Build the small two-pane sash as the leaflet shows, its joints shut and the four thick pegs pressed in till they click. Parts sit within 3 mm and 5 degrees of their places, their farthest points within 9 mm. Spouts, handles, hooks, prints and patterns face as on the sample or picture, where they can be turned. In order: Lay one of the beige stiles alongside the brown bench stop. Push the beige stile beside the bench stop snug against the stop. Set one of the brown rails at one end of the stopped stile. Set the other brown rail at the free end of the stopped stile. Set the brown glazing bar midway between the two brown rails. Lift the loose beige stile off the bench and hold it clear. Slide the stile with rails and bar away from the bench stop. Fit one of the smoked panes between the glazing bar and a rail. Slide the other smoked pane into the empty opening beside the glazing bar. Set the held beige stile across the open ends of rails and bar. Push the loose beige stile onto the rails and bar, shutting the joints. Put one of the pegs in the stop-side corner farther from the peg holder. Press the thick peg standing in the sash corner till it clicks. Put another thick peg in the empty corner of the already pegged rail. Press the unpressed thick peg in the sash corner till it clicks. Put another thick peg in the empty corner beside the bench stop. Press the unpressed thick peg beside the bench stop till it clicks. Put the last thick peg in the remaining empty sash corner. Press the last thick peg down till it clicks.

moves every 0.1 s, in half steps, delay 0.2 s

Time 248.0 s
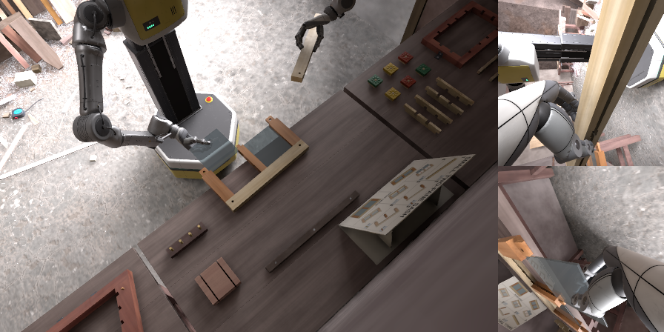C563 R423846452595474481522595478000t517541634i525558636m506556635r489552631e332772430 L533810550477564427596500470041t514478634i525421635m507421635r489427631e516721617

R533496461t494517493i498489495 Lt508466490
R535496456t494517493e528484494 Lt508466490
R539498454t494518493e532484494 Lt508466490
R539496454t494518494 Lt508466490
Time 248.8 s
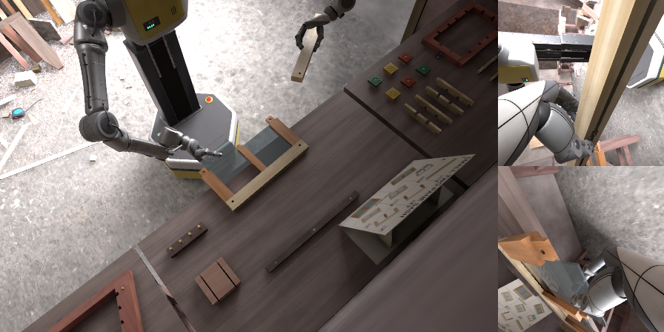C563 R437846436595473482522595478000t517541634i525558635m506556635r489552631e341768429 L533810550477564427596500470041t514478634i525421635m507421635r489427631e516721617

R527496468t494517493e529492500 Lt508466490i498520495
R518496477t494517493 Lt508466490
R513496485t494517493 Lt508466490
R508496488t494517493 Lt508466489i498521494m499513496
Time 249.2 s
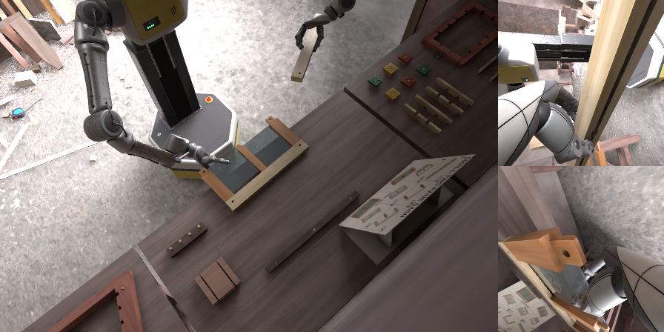C563 R445846428595473482522595478000t517542634i525558635m506556635r489552631e346766429 L533810550477564427596500470041t514478634i525421635m507421635r489427631e516721617

Rt494517493 Lt508466490
Rt494517493 Lt508466490
Rt494517493 Lt508466489
Rt494517493 Lt508466489
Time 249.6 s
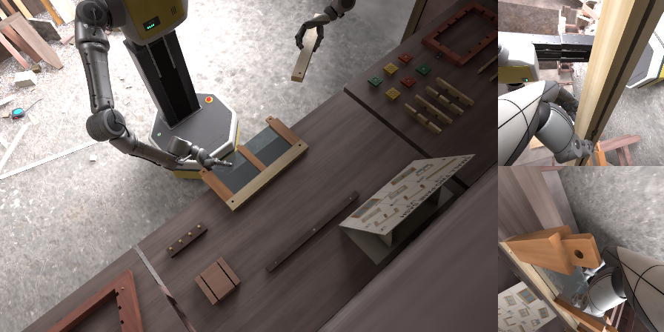C563 R447846425595474482522595478000t517542634i525558635m506556635r489552631e347766429 L533810550477564427596500470041t514478634i525421635m506420635r489427631e516721617

R498498501t495513495i498491497r500499500 Lt508466490
Rt498504499i499497499 Lt508466490
Rt500499500i500501500m500501500r500501500 Lt508466490
Lt508466489
Ri500501500m500502500r500502500 Lt508466489
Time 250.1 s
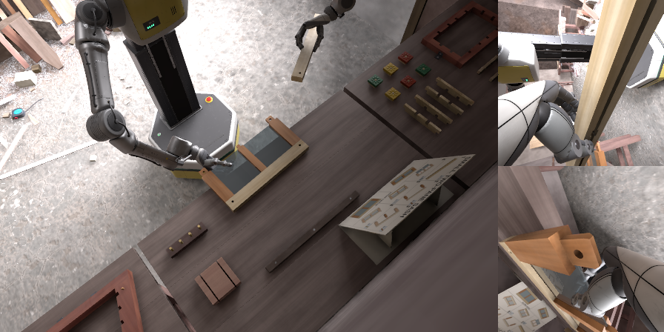C563 R447846425595474482522595478001t517540634i525559635m506556635r489552631e348766429 L533810550477564427596500470041t514478634i525421635m506420635r489427631e516721617

Rt500499500i500501500 Lt508466490
Rt500497500i500503500m500503500r500503500 Lt508466490
Rt499493500i500507500m500508501r500508500 Lt508466490
Rt499494500i500508499m500508500
Rt499497500i500506500m500506500r500508500
Rt500499500i500506500m500503500r500508500
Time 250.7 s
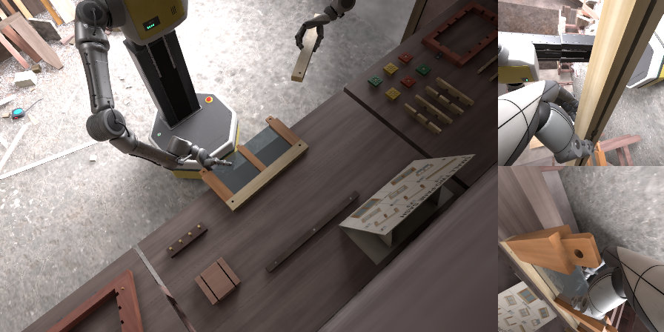C563 R447846425595473482522595478009t516537634i525563635m506561635r489557631e347766429 L533810550477564427596500470041t514478634i525421635m506420635r489427631e516721617

Ri500505501
R496500500
R487500506i500504502
R475498513i501504502
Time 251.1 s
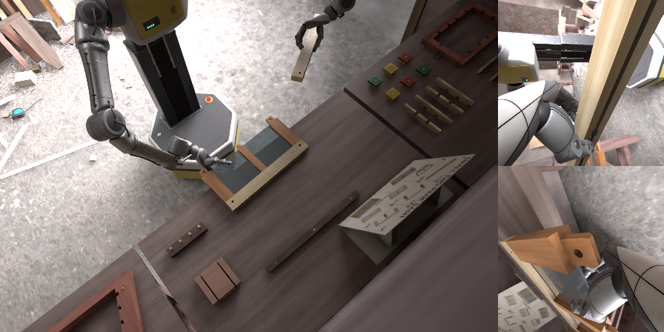C563 R447846426595473482522595478017t516534634i524567634m506567635r489567631e347766429 L533810550477564427596500470041t514478634i525421635m506420635r489427631e516721617

R456498524i500501501
R440498533i500498499
R437498535i500497499
R448492530e474496496
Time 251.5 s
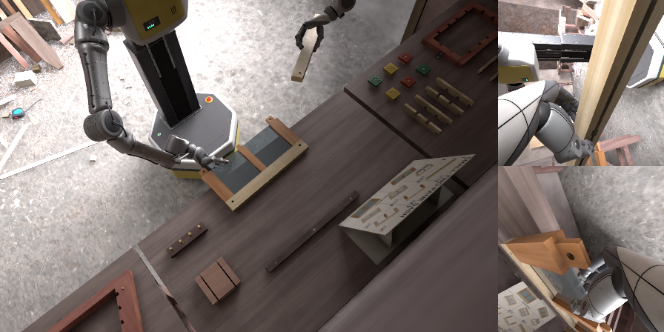C563 R442846428595474482522595478020t516533634i525571636m506568635r489568631e344766428 L533810550477564427596500470041t514478634i525421635m506420635r489427631e516721617

R467480519
R486462508
R495436502
R498414501
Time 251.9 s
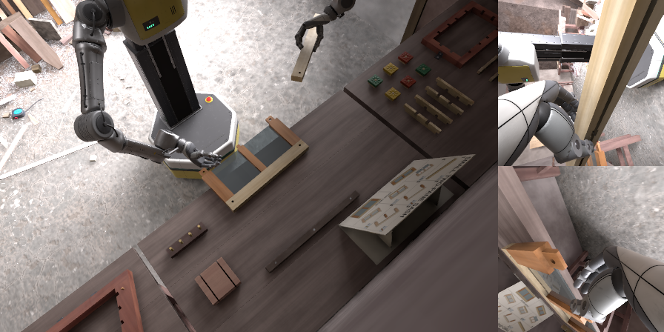C563 R432844434595474482522595478018t516533634i525568635m506568635r489568631e337765427 L533810550477564427596500470041t514478634i525421635m506420635r489427631e516721617

R498400501e481428478
R498396501e482424480
R498400501e479428483
R498414501e477440488
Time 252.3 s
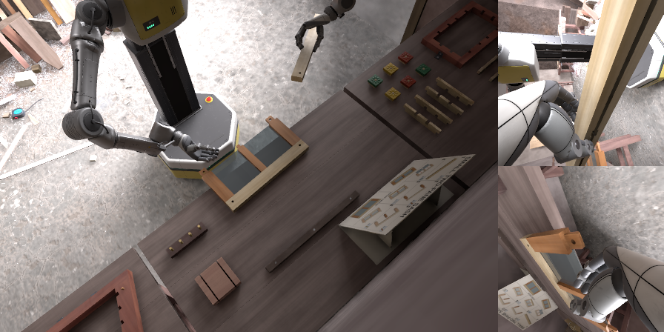C563 R432828434595474481522595478018t516533634i525568635m506568635r489568631e332753423 L533810550477564427596500470041t514478634i525421635m506420635r489427631e516721617

R498436501e486456493
R498458501
R498480501
hold
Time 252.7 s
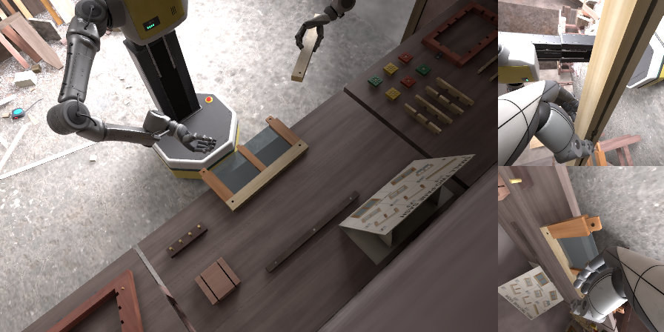C563 R432811434595474481522595478018t516533634i525568635m506568635r489568631e328740421 L533810550477564427595500470041t514478634i525421635m506420635r489427631e516721617

hold
R496500500
hold
B504500500
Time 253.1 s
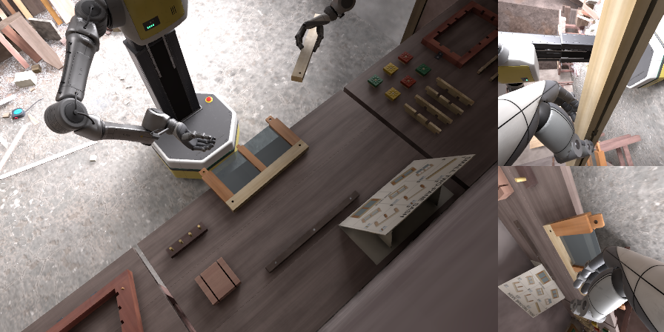C563 R432808434595474482522595478018t516533634i525568635m506568635r489568631e328739420 L533810550477564427596500470041t514478634i525421635m506420635r489427631e516721617

B511499500
B521498500
B529497499
B536497499
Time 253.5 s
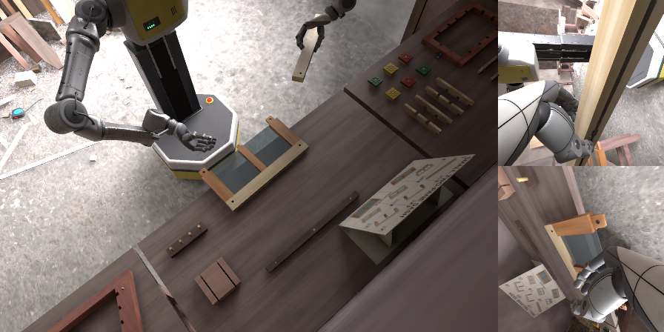C563 R433808432595473482522595478018t516533634i525568635m506568635r489568631e329739419 L534810548478564426596499470041t514478634i525421635m506420635r489427631e518721616

R499500498 B542496499
B548496499
B553495498
B555495498
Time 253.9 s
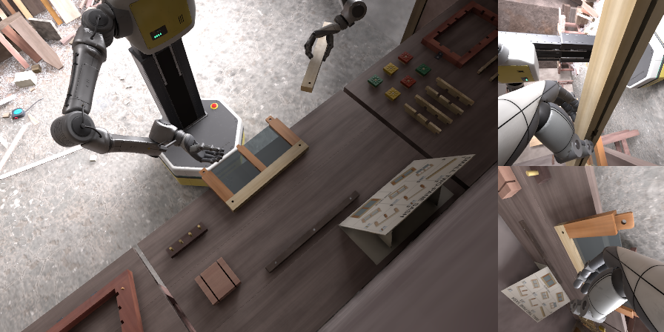C563 R442808419595474481522595478018t516533634i525568635m506568635r489568631e336739408 L544810534477564427595500470041t514478634i525421635m506420635r489427631e526721603

B556495499
B557495499
B556495498
B553495498
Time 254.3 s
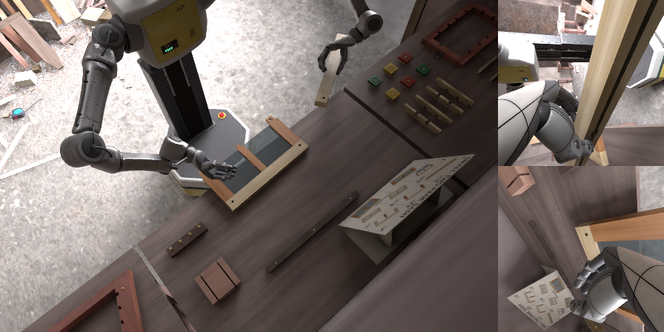C563 R455808399595474481522595478018t516533634i525568635m506568635r489568631e349739389 L557810514477564427595500470041t514478634i525421635m506420635r489427631e539721584

B549495499
B545496499
B538497499
B531497499
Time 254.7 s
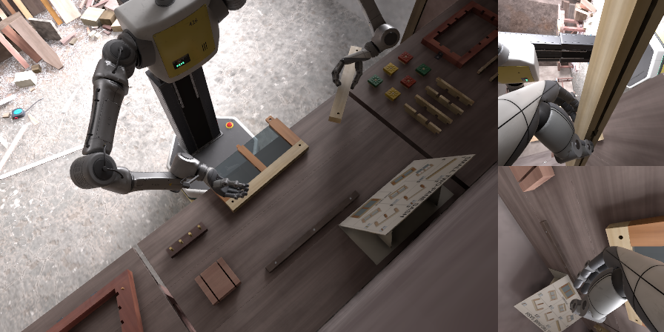C563 R466808381594474481522595478018t516533634i525568635m506568635r489568631e360739371 L569810496477564427595500469041t514478634i525421635m506420635r489427631e551721566

B523498500
B515499500
hold
hold
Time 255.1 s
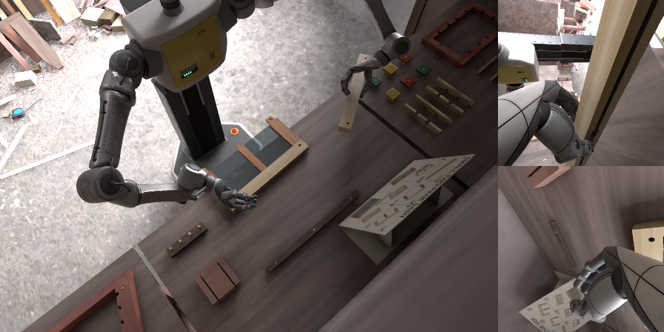C563 R473808371594474481522595478018t516533634i525568635m506568635r489568631e368739360 L576810485476564427595500469041t514478634i525421635m506421635r489427631e559721554

hold
R494496496505502498500 L486498498 B500500500
R491496489514506496500 L472502491500504500500
R484494483523510496500 L446504487500506500500
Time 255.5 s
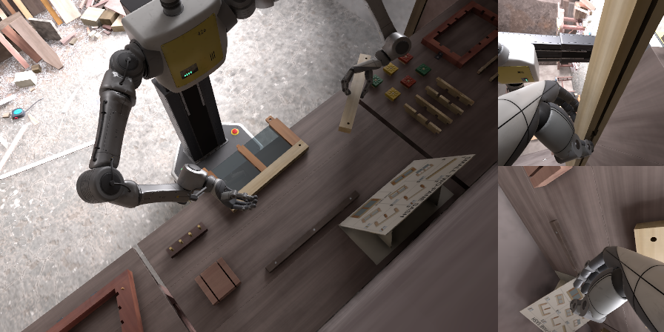C563 R473808371594473480522595478018t516533634i525568635m506568635r489568631e369739359 L576810486477564427595499469041t514478634i525421635m506421635r489427631e560721553

R478490481528514494500 L425502485500508500500
R476486480532514492500 L406504485500510500500
R475486478533514491500 L396506483500512500500
R475486478533516491500 L391508483500512500500e501492493
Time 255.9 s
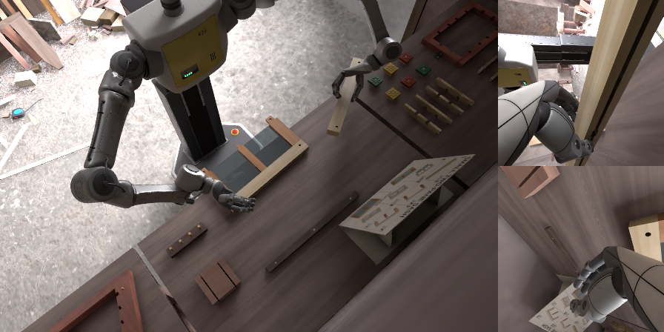C563 R470807367591474468524597492018t516533634i525568635m506568635r489568631e364738359 L564812482473564428594500465041t514478634i525421635m506421635r489427631e560719555

R477488478533516491500 L393508482500512500500e503498488
R477486478533514491500 L392508480500514500500e504502485
R478484479533514491500 L393508482502514499500
R476486480533516491500 L391508481501512502500
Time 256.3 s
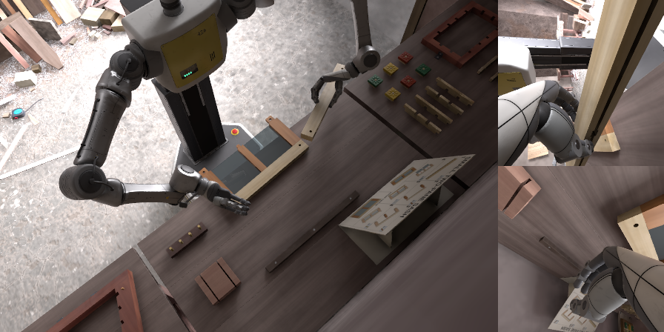C563 R465805362586479453530594513018t516533634i525568635m506568635r489568631e357736360 L542814478468564430590499457041t514478634i525421635m506421635r489427631e559717555

R477486478532516492500e470484507 L391508483501512502500
R477486478532514492500e475482507 L393510482501512502500t505466490m500512497
R479484479533514491500 L395508481500512500500
R477486478534514493500 L393508482500512500500
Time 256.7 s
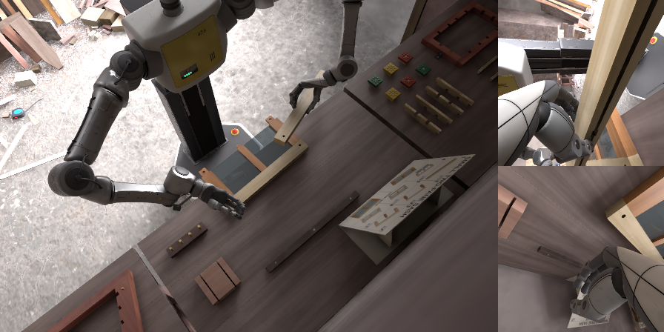C563 R460802357579487440538587531018t516533634i525568635m506568635r489568631e349733362 L520816474462564434586500450041t514478634i525421635m506421635r489427631e560719552

R477484478532514494500 L393508482500514500500e511524442
R477484478532514492500 L392508480500514500500e510528430
R479484477533516491500 L394508480500512500500e508532426
R479486477533516491500 L395510481501512502500e504538421
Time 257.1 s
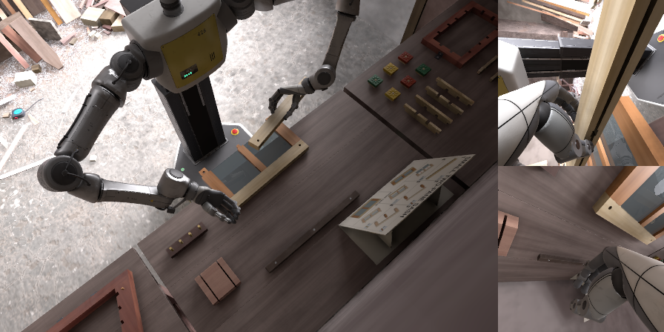C563 R456800351572500430546576546018t516533634i525568635m506568635r489568631e342729364 L498819470456564437582499442041t514478634i525421635m507420635r489427631e562724543

R479484479532514492500 L396510483501512502500e500538412
R479484477532514492500 L393508482500512500500e495540406
R479484477533516491500 L393508482500512500500
R476484476533516491500 L396508483500512500500t505466490
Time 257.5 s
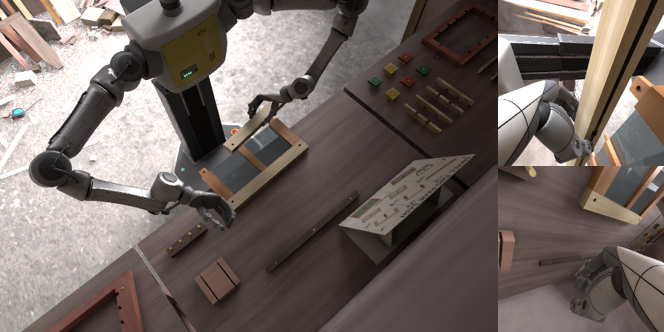C563 R451798346564513424555560557018t516533634i525568635m506568635r489568631e336727367 L476821465451564441576500435041t514478634i525421635m507420635r489427631e564731527

R479482477532514492500 L396510483500512500500t505466490
R479484477532514492500 L400512483500512500500t505466490
R480484476533516491500 L410514486500510500500t505466490
R479484477533516491500 L433526488500508500500t505466490
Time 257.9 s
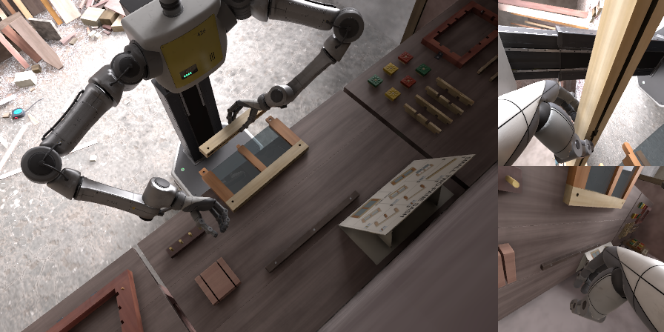C563 R447795340557529423565542563018t516533634i525568635m506568635r489568631e329727370 L454824461446564446571500429041t514478634i525421635m507420635r489427631e560740506

R479482477532514492500 L455538494500506500500t505466490
R479482479532514492500 L478552499t505466490
R481482478532516492500 L493558503t505466490
R480484476532516492500 L499550503t505466490
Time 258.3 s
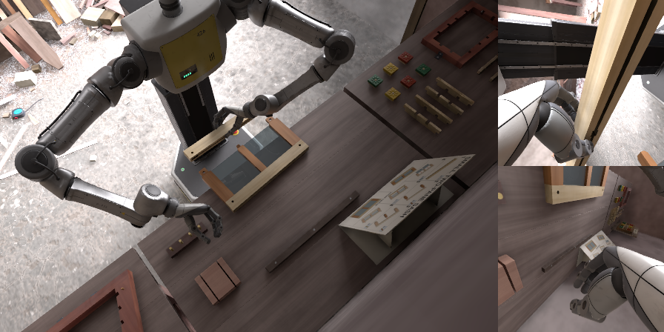C563 R442793335550544426573523564018t516533634i525568635m506568635r489568631e322730374 L441830459443564449567500426041t514478634i525421635m507420635r489427631e553749491

R480484476532514492500 L502534504t505466490
R483488481525512493500 L501518502t505466490
R488490488517508494500 Lt505466490
R496494495508504499500 Lt505466490
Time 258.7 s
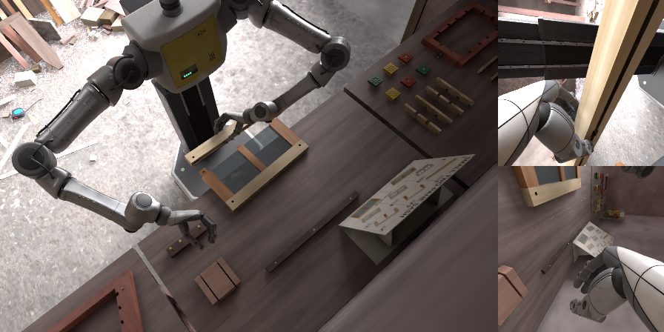C563 R437791330545559433581505559018t516533634i525568635m506568635r489568631e319732376 L440840459443564449567500425041t514478634i525421635m507420635r489427631e550758491

Lt505466490
R501496502 Lt505466490
Lt505466490
Lt505466490
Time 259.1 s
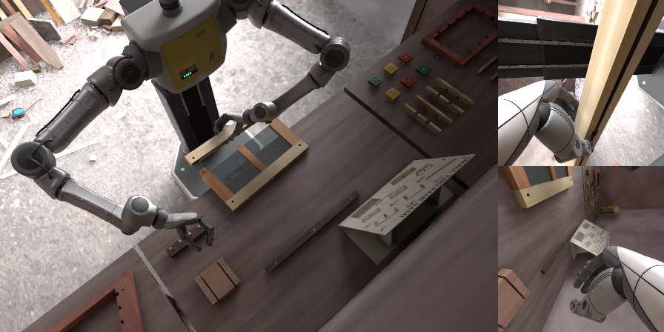C563 R436790329544562435582500557018t516533634i525568635m506568635r489568631e319731377 L440840459443564449567500426041t514478634i525421635m507420635r489427631e550759491

Lt505466490
R502498504 L502498504t505466490
R502500505 L503498503t505466490
Lt505466490
Lt505466490
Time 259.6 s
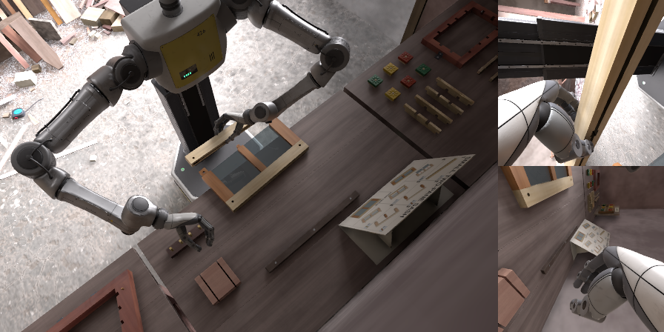C563 R436790328544562435582501557018t516533634i525568635m506568635r489568631e319731377 L441840459443564449567500426041t514478634i525421635m507420635r489427631e550759491

Lt505466490
Lt505466490
L504498498501500497500t505466490
L509496491506498493500t505466490
L515496484507498492500t505466490
L519496478507498490500t505466490
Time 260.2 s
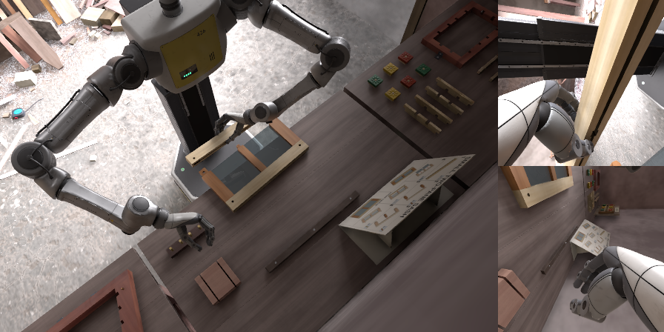C563 R437790329544562435582501557018t516533634i525568635m506568635r489568631e319732377 L441840458444565449567499426041t514478634i525421635m507420635r489427631e550758491

L521498478506500493500t505466490
L522498477503500497500t505466490
L524498476t505466490
L530498469t504468490m500514496
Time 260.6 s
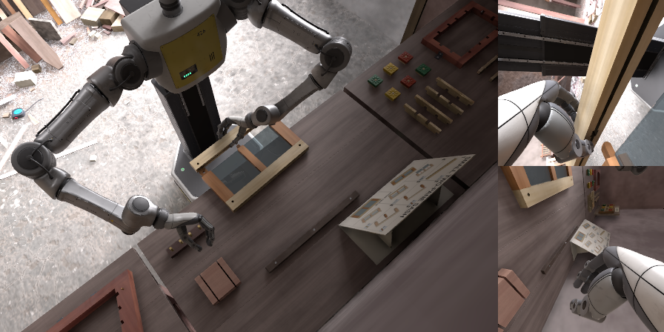C563 R436791329544562435582501557018t516533634i525568635m506568635r489568631e319732377 L445840454448571452567500426041t514477634i525421635m506420635r489427631e550753485

L533498466t504468490
L535498465t504468490
L535498465499502498500t504468490e500480489
L534498463t504468490m499514496e499480487
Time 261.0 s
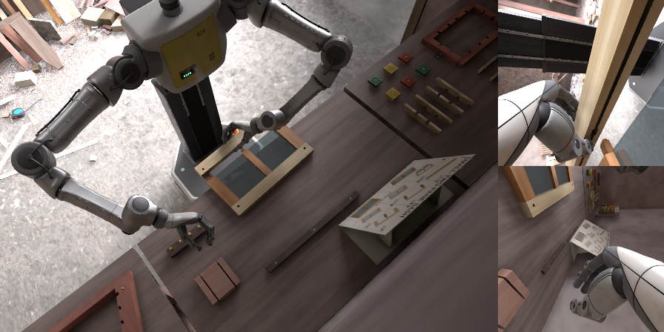C563 R437790329544562435582501557018t516533634i525568635m506568635r489568631e319732377 L451840447448571452568500426041t514477634i525420635m507420635r489427631e550751486

L534498463t504468490e498488490
L533498466t504468490e499490494
L535498465t504468490e496494491
L535498465t504468490e494494487
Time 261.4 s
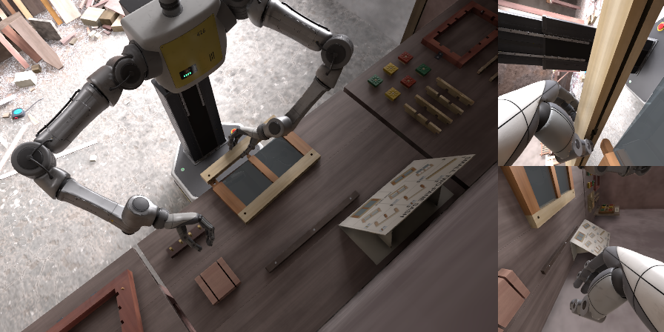C563 R436790329544562435582501557018t516533634i525568635m506568635r489568631e319732377 L457840440448571453567500426041t514477634i525420635m506420635r489427631e550748484

L535498465499502498500t504468490e494494487
L533498466t504468490e494494487
L534498463t504468490e493494485
L534498463t504468490e493496485
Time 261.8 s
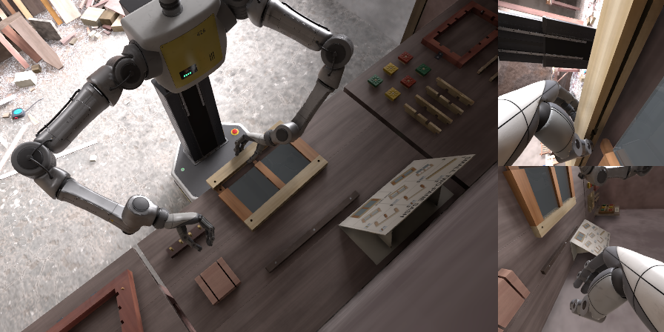C563 R436790329544562435582501557018t516533634i525568635m506568635r489568631e319731377 L464840433447571453566500425041t514477634i525420635m506420635r489427631e550747483

L535498465498502501500t504468490e492500486
L533498466t504468490e492498486
L533498466t504468490
L533498466t504468490
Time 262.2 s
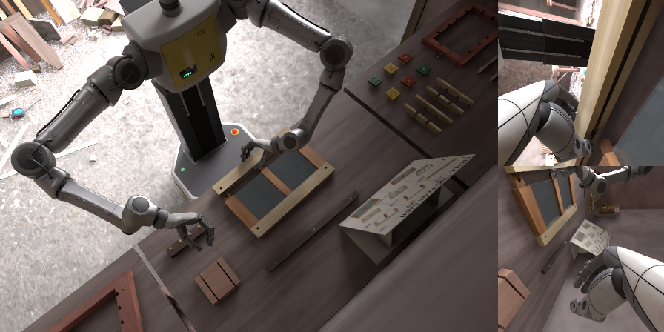C563 R437790329544562435582501557018t516533634i525568635m506568635r489568631e319731377 L471840425447570453566500425041t514477634i525420635m506420635r489427631e549746481

L535498465t504468490
L535498465499502498500t504468490
L535498465t503468490
L533498466t503468490
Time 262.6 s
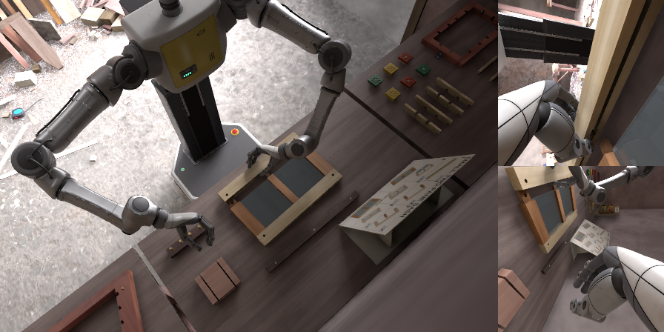C563 R436790329544562435582501557018t516533634i525568635m506568635r489568631e319731377 L477840418446570453566500425041t514477634i525420635m506420635r489427631e547746478

L532498468t503468490
L527498472t503468490
L521496478t503468490
L517496484t503468490
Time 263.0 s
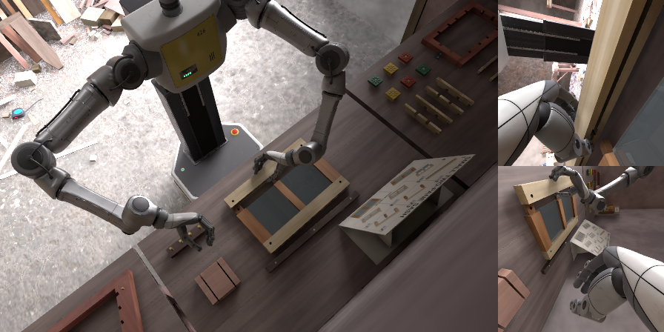C563 R436790329544562435582501557018t516533634i525568635m506568635r489568631e319731377 L483840411446570454565500424041t514477634i525420635m506420635r489427631e545747475

L510498489t503468490
L505502498t503468490
L499506503t503468490
L498510505t503468490
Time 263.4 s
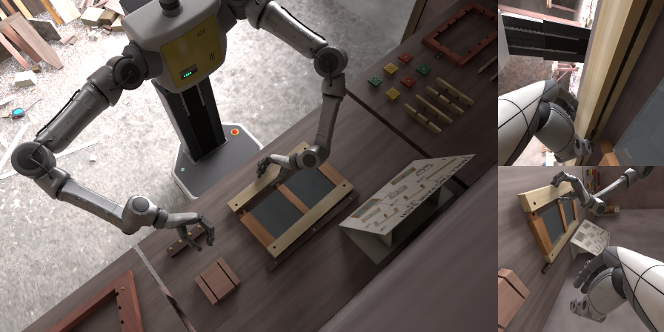C563 R437790329544562435582501557018t516533634i525568635m506568635r489568631e319731377 L486840408446570454565500424041t514477634i525420635m506420635r489427631e544748473

L498508505t503468490
Lt503468490
R500496504 Lt503468490
Lt503468490
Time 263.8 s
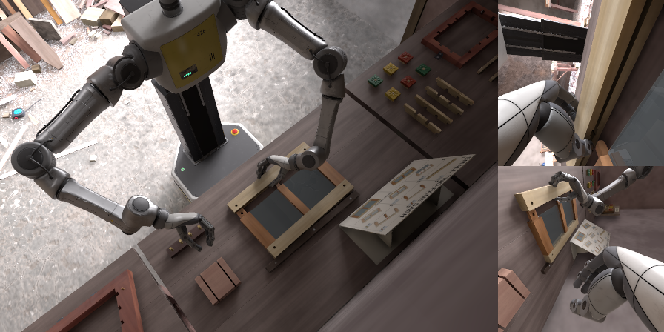C563 R437790329544562435582501557018t516533634i525568635m506568635r489568631e319731377 L486842408447570453565499424041t514477634i525420635m506420635r489427631e543749473

Lt503468490
L499498507500502500500t503468490
L498498510t503468490
L498498510500504500500t503468490
Lt503468490
L503498501t503468490
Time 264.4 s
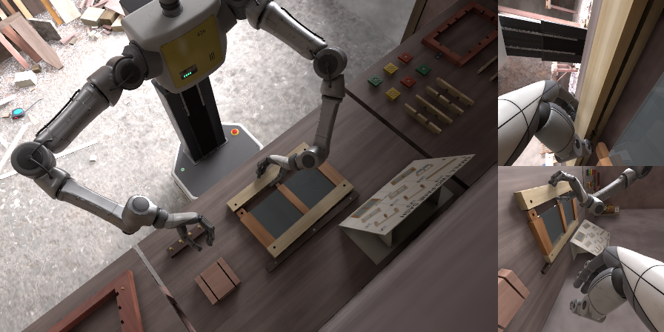C563 R437790329544562435582501557018t516533634i525568635m506568635r489568631e319731377 L486843409446570454565499424041t514477634i525420635m506420635r489427631e543749474

L505498498t502468490
L505498496t502468490
L499498494t502468490
L498498495t502468490
